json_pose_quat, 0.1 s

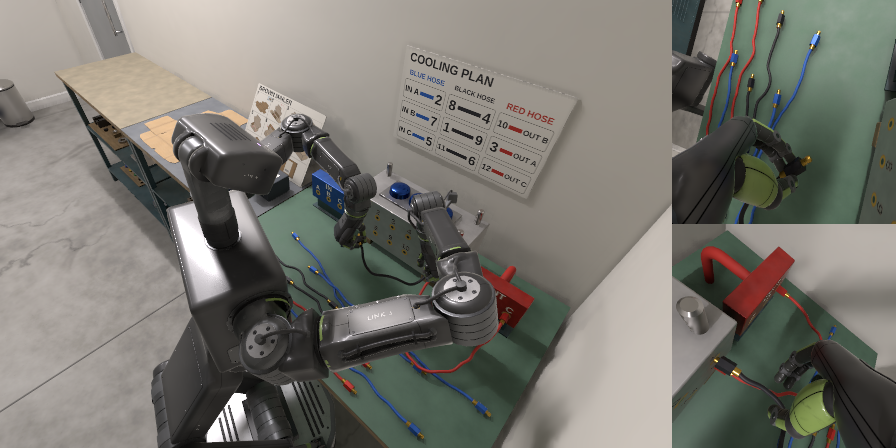R 493 -98 179, -7 34 -94, 34 -88 -34, 27, tips 15 26 124, 24 68 125, 7 67 126, -10 40 66, -21 39 60. L 392 90 151, 50 -17 -85, 78 -33 53, 9, tips 15 -33 124, 24 -59 125, 7 -56 124, -10 -42 56, -22 -42 51. Base. Camera -1 -513 922, 33 63 -70, 90 -45 2
{"right": {"position": [0.493, -0.098, 0.179], "rotation": [0.174, -0.969, -0.175, 0.003], "gripper": 0.027, "thumb": [0.015, 0.026, 0.124], "index": [0.024, 0.068, 0.125], "middle": [0.007, 0.067, 0.126], "ring": [-0.010, 0.040, 0.066], "little": [-0.021, 0.039, 0.060]}, "left": {"position": [0.392, 0.090, 0.151], "rotation": [0.218, 0.796, 0.538, 0.168], "gripper": 0.009, "thumb": [0.015, -0.033, 0.124], "index": [0.024, -0.059, 0.125], "middle": [0.007, -0.056, 0.124], "ring": [-0.010, -0.042, 0.056], "little": [-0.022, -0.042, 0.051]}, "base": [0.000, 0.000, 0.000]}

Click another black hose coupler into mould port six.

{"right": {"position": [0.505, -0.094, 0.177], "rotation": [0.174, -0.969, -0.175, 0.005], "gripper": 0.026, "thumb": [0.015, 0.027, 0.124]}, "left": {"position": [0.392, 0.090, 0.152], "gripper": 0.000, "thumb": [0.019, -0.061, 0.112], "index": [0.021, -0.044, 0.119], "middle": [0.005, -0.044, 0.118], "ring": [-0.010, -0.042, 0.057]}}
